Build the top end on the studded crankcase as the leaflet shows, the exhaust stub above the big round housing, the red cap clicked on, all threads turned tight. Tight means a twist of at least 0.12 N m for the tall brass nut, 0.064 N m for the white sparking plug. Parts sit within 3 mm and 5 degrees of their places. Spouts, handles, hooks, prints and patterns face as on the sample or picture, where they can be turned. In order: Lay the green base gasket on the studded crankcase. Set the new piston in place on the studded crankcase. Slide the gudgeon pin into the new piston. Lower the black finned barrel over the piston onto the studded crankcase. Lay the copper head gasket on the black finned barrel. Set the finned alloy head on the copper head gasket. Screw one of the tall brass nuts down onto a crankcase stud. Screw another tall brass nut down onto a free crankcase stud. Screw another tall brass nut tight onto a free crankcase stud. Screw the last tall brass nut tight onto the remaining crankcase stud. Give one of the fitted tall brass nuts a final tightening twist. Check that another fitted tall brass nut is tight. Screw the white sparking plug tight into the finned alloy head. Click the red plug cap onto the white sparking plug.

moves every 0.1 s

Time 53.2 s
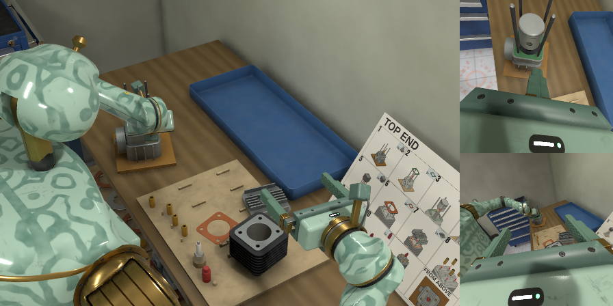C540 R531682445457507590590509542110e527721345 L457742561493572569599499511000e396688550

L535494460501514500500e536498499
L536495460501514500540
L536496460501514500540
L536497460501515500540
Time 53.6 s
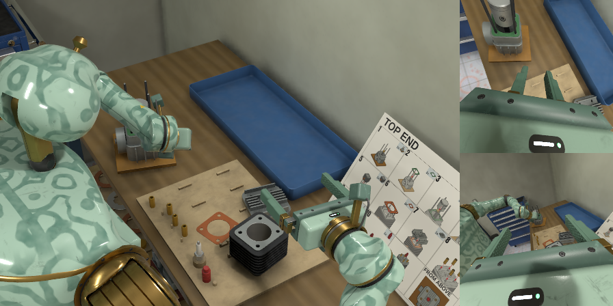C540 R531682445457507590590509542110e527721345 L472740544507570571600499491040e412688548

L536498460501515499540
L536498460502515499540
L536499459502515499530
L536500459501515499500
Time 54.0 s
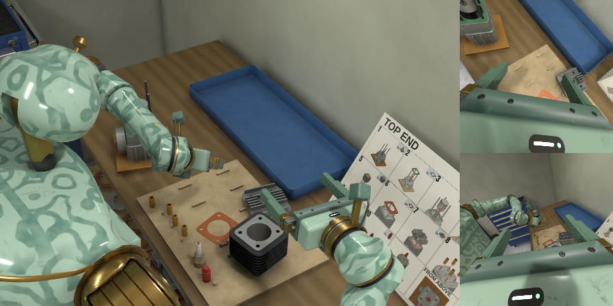C540 R531682445457507590590509542110e527721345 L487740527523568569595499469110e428689543

L535501459501515499500e531512481
L535502459501515499500e529514479
L535503459501515499500e527514478
L535504459501515499500
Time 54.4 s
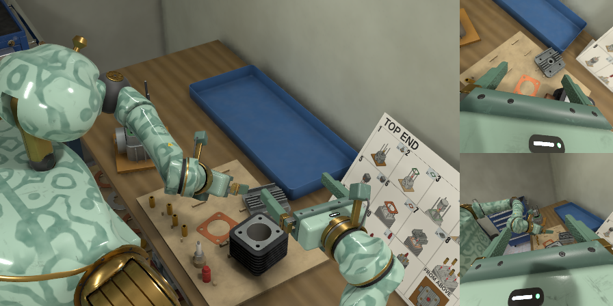C540 R531682445457507590590509542110e527721345 L502741509538567564586499449110e442694533

L536505459501515499500
L536506459501515499500
L535507459501515499500
L532508461500514498500
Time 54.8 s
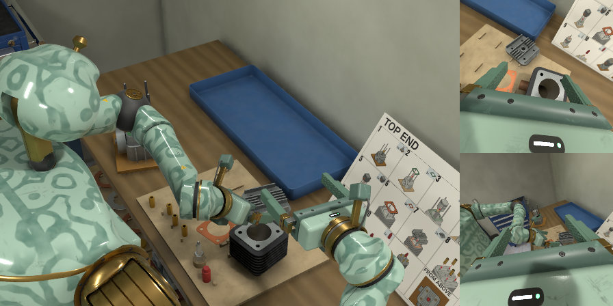C540 R531682445457507590590509542110e527721345 L517743491552565555573499432110e452698522

L520505475500509499500
L507501491500504499500
hold
hold
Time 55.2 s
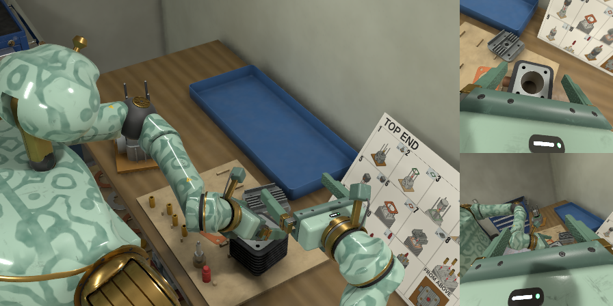C540 R531682445457507590590509542110e527721345 L523745484557565551567498426110e455699518

hold
hold
L501512502500500501500
L502523503
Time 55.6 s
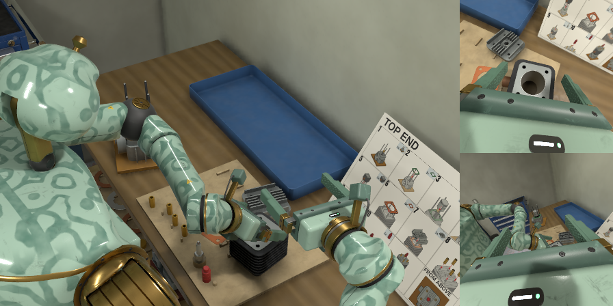C540 R531682445457507590590509542110e527721345 L523748485557565551568499426110e455700518

L501527502499501501500
L499525500
L499521500500500500500
L499517500
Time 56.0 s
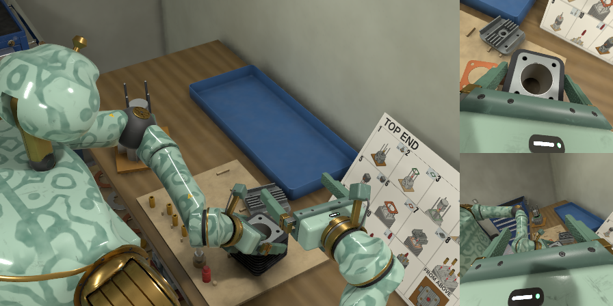C540 R531682445457507590590509542110e527721345 L523757485557566550567498426110e454704517

L499509500
hold
hold
L500500500500500500481
hold
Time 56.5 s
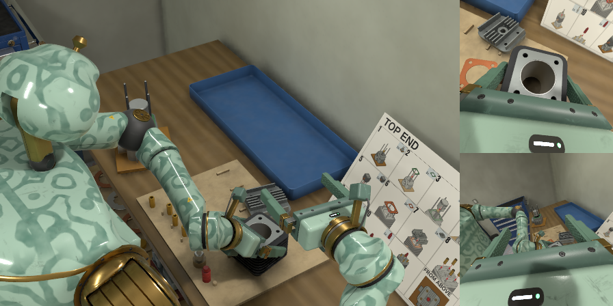C540 R531682445457507590590509542110e527721345 L523760485557565550567499426110e454706516

hold
hold
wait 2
L498487502500498500500
L495474507500495500500
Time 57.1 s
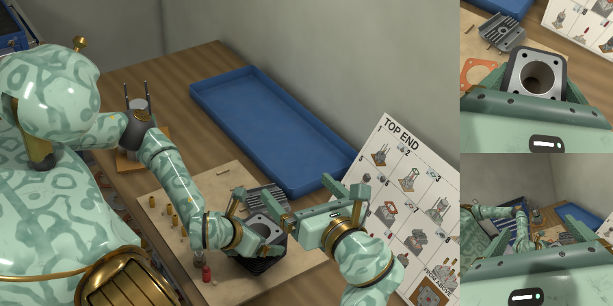C540 R531682445457507590590509542110e527721345 L523760485556566550567499426102e454706517

L488461519501493499500
L477456528501492499500e486482525
L472455536501490498500e482479529
L472458538501489498500e481478528
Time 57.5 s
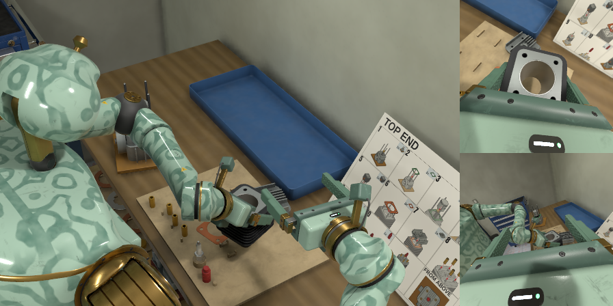C540 R531682445457507590590509542110e527721345 L514744497549567557576499435102e449699526

L473461539501489499500e480476526
L472461540501488499500e478472525
L470463540502487499500e477470523
L469465540502488499500e474466522
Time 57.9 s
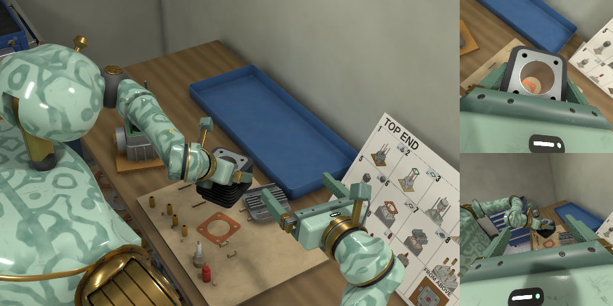C540 R532682445457507590590509542110e527721345 L504732511540567563585499447102e439689537

L469465541501488499500e471458521
L469466542501487499500e468459519
L468468542501487499500e464468517
L467470541502488499500e463478514
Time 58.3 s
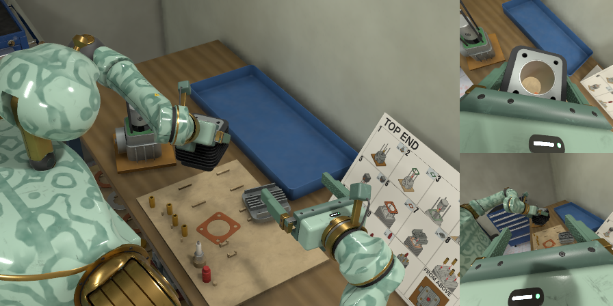C540 R531682445457507590590509542110e526720345 L489719531526567570594500466102e426675545

L467472542502488499500e461483512
L466473543501487499500e459486510
L466474543501488499500e460490507
L465476544502488499500e460493505
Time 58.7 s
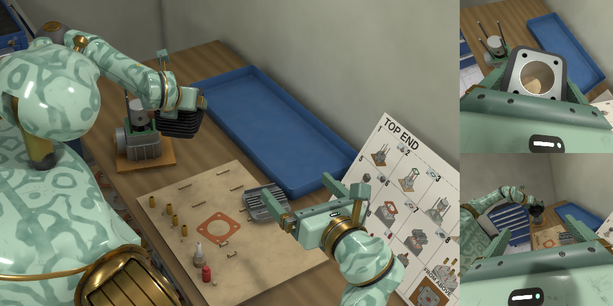C540 R531682445457507590590509542110e527721345 L475710550513566574598500483102e409670550

L465478545502487499500e462496503
L464480545502487499500e464499501
L464484544501488500500e465502500
L463487545501488500500e469502498
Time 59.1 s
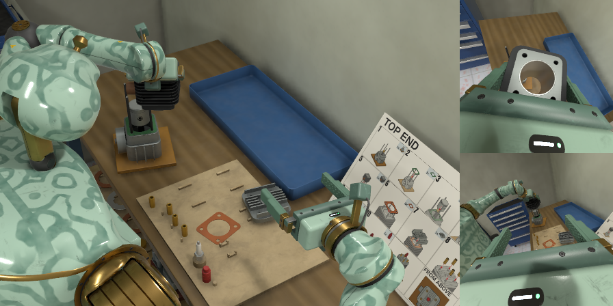C540 R531682445457507590590509542110e527721345 L461704569500566575600500500102e393671551

L463491545501487500500e471505498
L464496543502488499500e475507497
L472505533502491500500e480506497
L480510522501493500500
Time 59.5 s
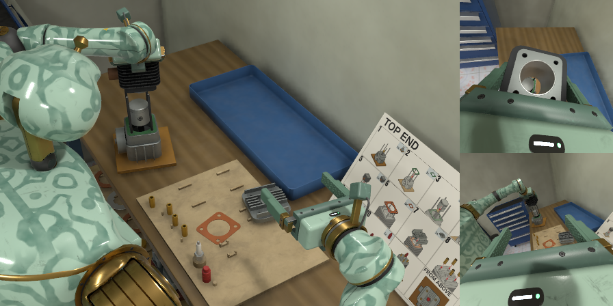C540 R531682445457508590590509542110e527721345 L448706587488565575599499517102e382674550

L489507509
L497499502501499500500
hold
hold
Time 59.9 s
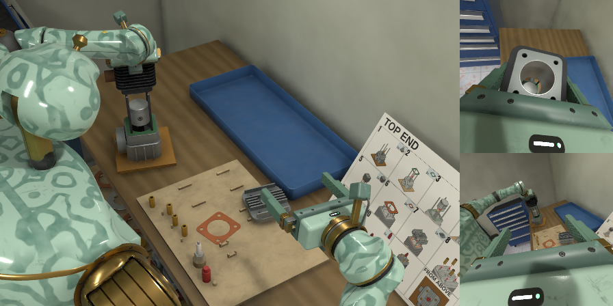C540 R531682445457508590590509542110e526720344 L445709590485565574598500520102e381675550

L500495498
hold
L500495497
hold
hold
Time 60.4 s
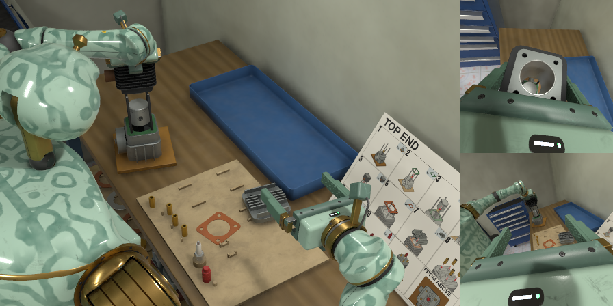C540 R531682445457508590590509542110e526720345 L445708590485565574598499520102e381675550

hold
L500496498
L500498498501500500500
L500500497
L499501497501500500500
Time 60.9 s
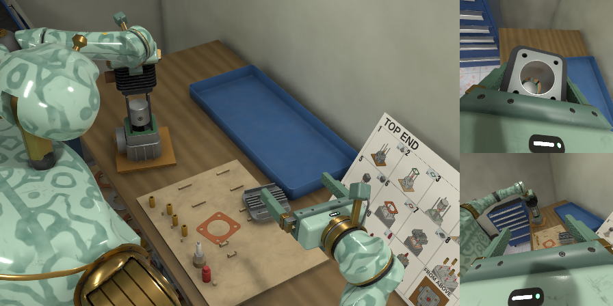C540 R531682445457508590590509542110e526720345 L445709590485565575598499520102e381675550

L499502498
L499502498
L500502498
L500502498
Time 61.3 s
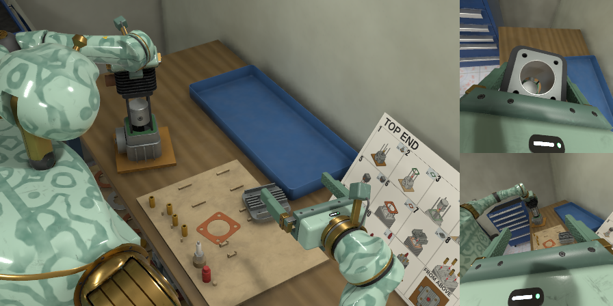C540 R531682445457508590590509542110e526720345 L445712590485565575598499520102e381676550

L500502498
L499501498
L499499498
hold
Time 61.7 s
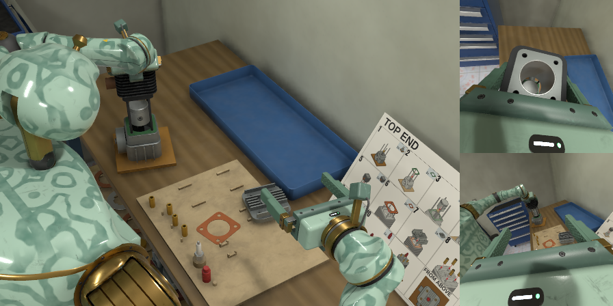C540 R531682445457508590590509542110e526720344 L445714590485565575598499520102e381677549

L500496498
hold
L500497498
L500504498
L499511498
L499512498
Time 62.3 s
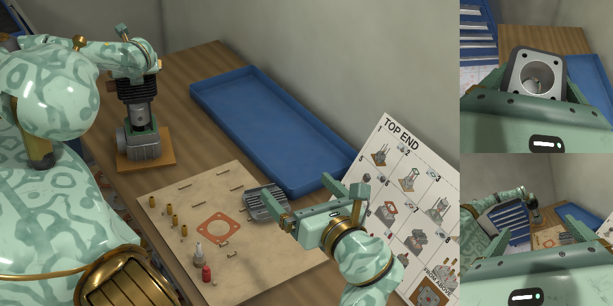C540 R531682445457508590590509542110e526720344 L445717590485565575598499520102e381678549

L500509498
L500505498
L500505498
L500507498
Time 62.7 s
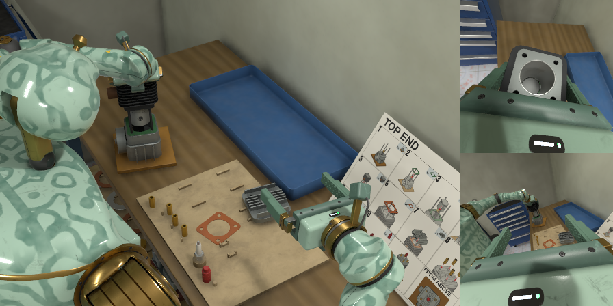C540 R531682445457508590590509542110e526720344 L445722590485565575598499520102e381679549

L499510498
L499516498
L499523499
L499526500
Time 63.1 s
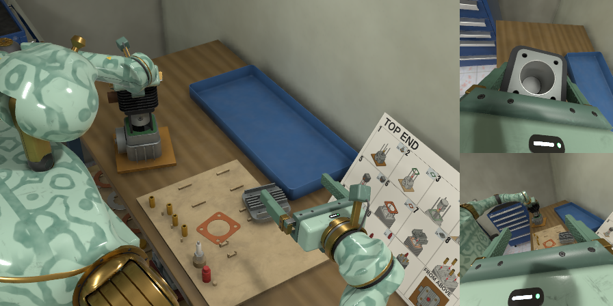C540 R531682444457507590590509542110e526720344 L445725590485563576598499520102e382681549

L499526499
L499525499
L499523499
L499518499
